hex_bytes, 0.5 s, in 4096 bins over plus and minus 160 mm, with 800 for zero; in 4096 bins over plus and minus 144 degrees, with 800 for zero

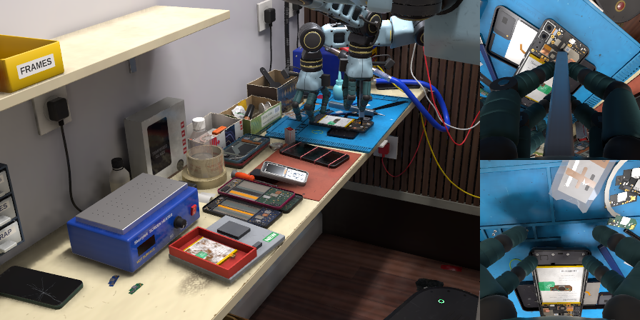R 166 623 1621, 0 100 0, 53 0 85, 62, tips 19 -39 121, 19 39 121, -19 33 122, -19 -33 121. L 269 568 1542, -8 100 3, 5 3 -100, 7, tips 19 13 131, 19 -10 131, -19 -5 130, -19 5 130. Base. Camera 645, -2 42 91, 100 5 0

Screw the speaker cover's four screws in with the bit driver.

8058017A780080080071E80080080080080080080085D7F78007A97F9800800800800800800FFF800800800800800800800800800800800800800800800
